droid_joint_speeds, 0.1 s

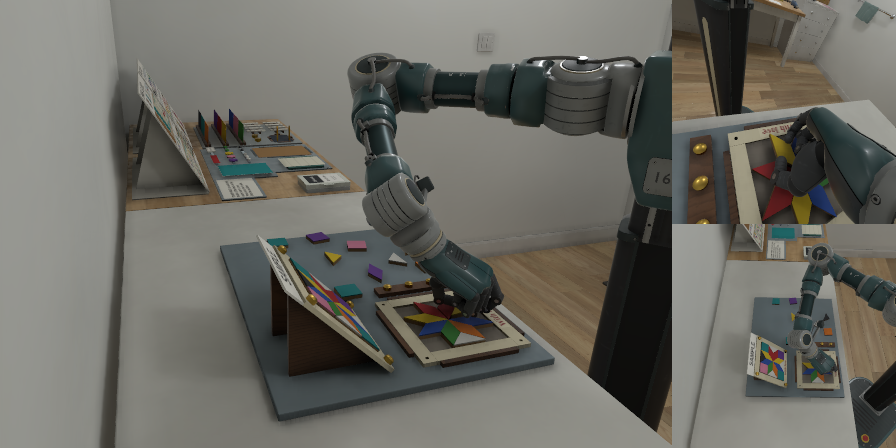R joints 73 89 -100 123 118 -69 -74, 248 -253 844, -28 -3 -96, -17 99 1, 12, tips 18 28 107, 17 65 108, 6 45 65, -10 43 57, -22 42 52. Torso joints 664. Base. Camera 1014 -40 1287, -80 -47 -37, -52 86 2

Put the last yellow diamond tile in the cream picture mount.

[-0.01, -0.02, -0.01, -0.02, 0.00, 0.01, -0.02, 1.00, 0.000, 0.000, 0.000, 0.000, 0.000, 0.000, 0.000, 0.000, 0.000, 0.000, 0.000, 0.000, 0.000, 0.000, 0.000, 0.000, 0.000, 0.000, 0.00]
